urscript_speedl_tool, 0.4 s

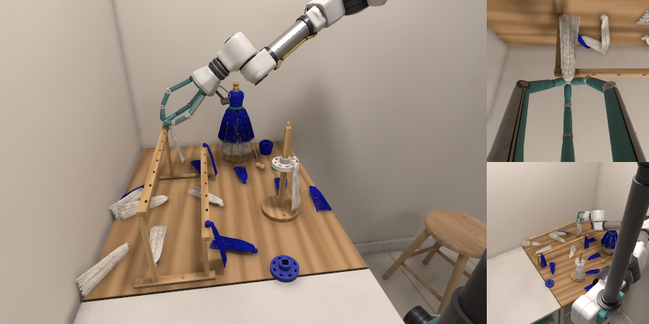R -231 296 779, -75 65 -10, -21 -38 -90, 6, tips 0 -11 199, 10 7 199, -5 3 198. Base. Camera 518, 0 49 87, 100 -1 0

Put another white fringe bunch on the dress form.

speedl(in_tool([0.009, -0.004, -0.037, 0.00, 0.00, 0.00]), a=5)
rq_move(255)
set_thumb([0.000, 0.000, 0.000])
set_index([0.000, 0.000, 0.000])
set_middle([0.000, 0.000, 0.000])
set_base([0.000, 0.000, 0.000])
